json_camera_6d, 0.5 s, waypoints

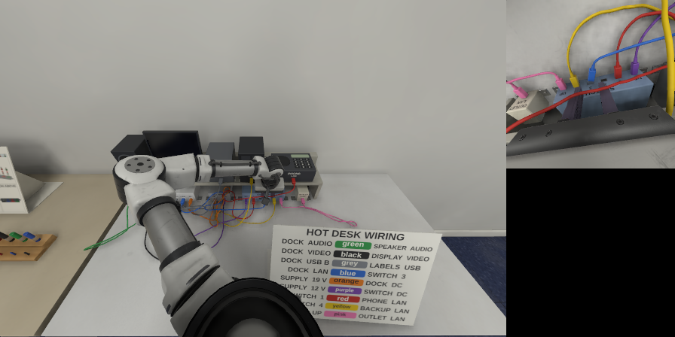R 63 119 748, 0 55 84, -100 0 0, 30. Base. Head 0 43. Camera 671, 0 -73 -68
{"arm": {"position": [0.063, 0.119, 0.748], "rotation": [0.003, 0.836, -0.548, -1.000, 0.003, -0.001], "gripper": 0.030}, "base": [0.000, 0.000, 0.000], "head": [-0.001, 0.751]}

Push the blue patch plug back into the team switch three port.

{"arm": {"position": [0.062, 0.129, 0.754], "rotation": [-0.041, 0.837, -0.546, -0.999, -0.027, 0.032], "gripper": 0.030}, "base": [0.000, 0.001, 0.000], "head": [-0.002, 0.751]}
